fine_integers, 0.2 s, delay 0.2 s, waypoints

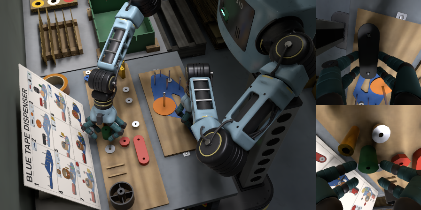R 540 50 34, 14 31 -94, -91 42 0, 37, tips 19 -26 111, 19 27 111, -19 26 111, -19 -27 111. L 232 61 55, 0 0 -100, 98 21 0, 30, tips 18 23 130, 19 -23 131, -19 -23 131, -19 23 130. Base. Camera 525 728 1063, -15 -59 -79, -97 26 -1
53959,5033,3427,-15254,23908,2679,3719,1858,-2645,11075,1857,2694,11134,-1857,2629,11087,-1857,-2654,11117,23234,6109,5455,-19760,-24422,16,3022,1838,2323,13022,1857,-2319,13062,-1857,-2318,13060,-1857,2330,13043,0,0,0

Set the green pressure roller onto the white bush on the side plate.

53980,5034,3463,-15342,23856,2727,1803,1858,-1610,10903,1857,1694,10934,-1857,1629,10887,-1857,-1654,10917,23233,6083,4179,-19881,-24337,6,1532,1838,965,12628,1857,-169,12286,-1857,-170,12264,-1857,164,12246,23,-77,1
